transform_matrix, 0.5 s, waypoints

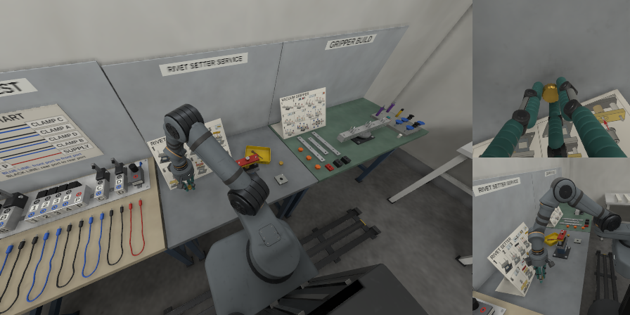R 532 195 48, 1 1 -100, -40 92 1, 25. Camera 12 138 823, 60 -26 -75, -40 -92 0
matrix: -0.916 -0.402 0.009 0.532 -0.402 0.916 0.012 0.195 -0.013 0.007 -1.000 0.048; gripper: 0.025

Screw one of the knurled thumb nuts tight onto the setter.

matrix: -0.626 -0.779 0.008 0.522 -0.779 0.626 -0.001 0.130 -0.004 -0.007 -1.000 0.119; gripper: 0.017
